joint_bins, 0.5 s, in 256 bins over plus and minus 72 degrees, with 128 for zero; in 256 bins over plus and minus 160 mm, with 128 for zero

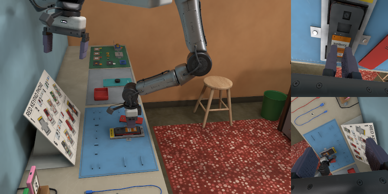R joints 72 -11 -74 70 -125 100 41, 527 168 517, 20 -3 -98, 52 -84 13, 94. L joints -7 24 -57 90 7 -67 13, 176 122 51, 0 0 -100, -70 -71 0, 13. Torso joints 679. Base. Camera 981 804 771, -71 -53 -48, -61 80 2

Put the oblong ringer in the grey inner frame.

128 128 128 127 128 128 128 255 128 128 128 128 128 128 128 36 128 142 142 128
